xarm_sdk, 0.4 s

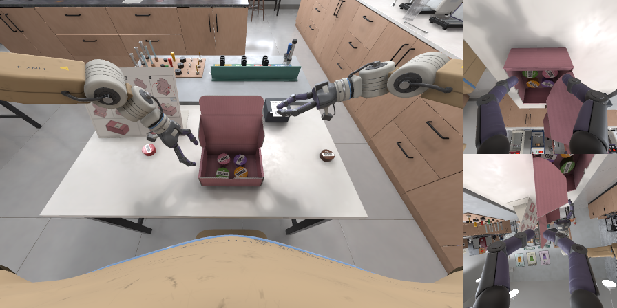R 487 -159 261, 9 88 -47, -96 20 19, 14, tips 0 -17 144, 0 13 143. L 411 137 127, 0 -43 -90, 100 2 -1, 76, tips 0 46 146, 0 -46 147. Base. Head 0 56. Camera 92 -1 592, 56 0 -83, 0 -100 0
right.set_servo_cartesian([487.4, -158.7, 261.2, 157.6, 59.7, -121.4])
right.set_gripper_position(92)
right.move_thumb(0.0, -17.1, 144.0)
right.move_index(0.0, 13.2, 143.5)
left.set_servo_cartesian([411.1, 136.9, 127.4, -179.3, 25.6, 91.6])
left.set_gripper_position(509)
left.move_thumb(0.0, 46.3, 145.9)
left.move_index(0.0, -45.9, 146.5)
base.move(0.0, 0.0, 0.0)
head.move(0.1, 56.0)

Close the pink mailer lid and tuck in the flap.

right.set_servo_cartesian([499.5, -98.8, 281.2, 160.9, 68.9, -109.7])
right.set_gripper_position(137)
right.move_thumb(0.0, -19.2, 146.3)
right.move_index(0.0, 19.4, 147.0)
left.set_servo_cartesian([410.6, 118.7, 95.2, -179.7, 26.0, 90.0])
left.set_gripper_position(512)
left.move_thumb(0.0, 46.1, 145.9)
left.move_index(0.0, -46.2, 146.5)
head.move(0.1, 55.9)
